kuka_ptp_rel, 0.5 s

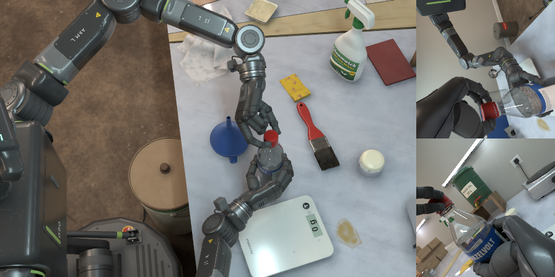R joints 75 16 -110 83 -52 -45 -149, 573 119 113, 26 96 -9, 95 -25 17, 52, tips 15 18 124, 22 86 125, 4 84 126, -12 83 121, -27 83 109. L joints 113 42 -120 76 -4 60 20, 571 120 239, 54 -64 -55, 76 64 0, 26, tips 15 -27 123, 25 -69 125, 5 -67 125, -10 -40 62, -21 -39 57. Torso joints 240. Camera 427 -381 1231, 0 46 -89, 99 -13 -7

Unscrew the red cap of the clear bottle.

R: GRIP(37.2)
L: PTP_REL {A1 -0.24, A2 -0.22, A3 0.11, A4 -0.87, A5 0.03, A6 0.58, A7 -0.13}
L: GRIP(10.9)
L: SET_thumb({thumb_x 0.3, thumb_y 0.2, thumb_z -1.1})
L: SET_index({index_x 0.1, index_y 0.8, index_z -1.6})
L: SET_ring({ring_x 0.1, ring_y -0.8, ring_z -4.3})
L: SET_little({little_x -0.7, little_y -1.7, little_z -3.6})
